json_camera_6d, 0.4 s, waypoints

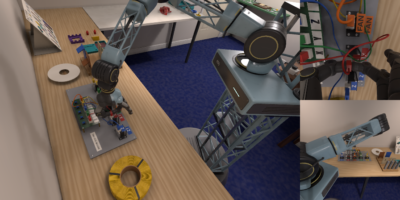R -201 73 859, -9 67 74, 86 -32 39, 6, tips 0 -18 156, 30 95 176, 0 11 158, -30 95 176. Base. Camera 762, 12 -68 -72
{"arm": {"position": [-0.201, 0.073, 0.859], "rotation": [-0.502, -0.670, 0.548, 0.861, -0.322, 0.394], "gripper": 0.006, "thumb": [0.000, -0.018, 0.156], "index": [0.030, 0.095, 0.176], "middle": [0.000, 0.011, 0.158], "ring": [-0.030, 0.095, 0.176]}, "base": [0.000, 0.000, 0.000]}

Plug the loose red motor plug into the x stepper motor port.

{"arm": {"position": [-0.201, 0.072, 0.858], "rotation": [-0.502, -0.668, 0.548, 0.861, -0.326, 0.391], "gripper": 0.000, "thumb": [0.000, -0.001, 0.146], "index": [0.030, 0.095, 0.176], "middle": [0.000, -0.019, 0.139], "ring": [-0.030, 0.095, 0.176]}, "base": [0.000, 0.000, 0.000]}
